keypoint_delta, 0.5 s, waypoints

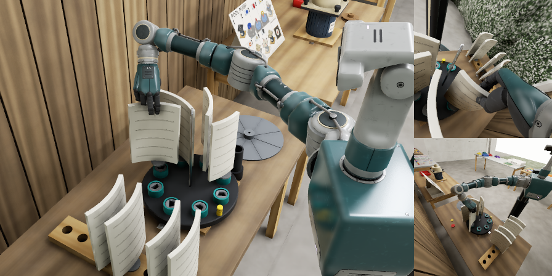R -128 779 1053, 0 100 0, 7 0 -100, 7, tips 16 34 124, 24 55 126, 6 56 125, -10 43 56, -22 42 51. Base. Camera 1801, 3 64 76, 100 -4 0

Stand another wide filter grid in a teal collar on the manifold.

R508503499500501493498501506t511551465i492471484m498476484r500499500l501500500 B500500500
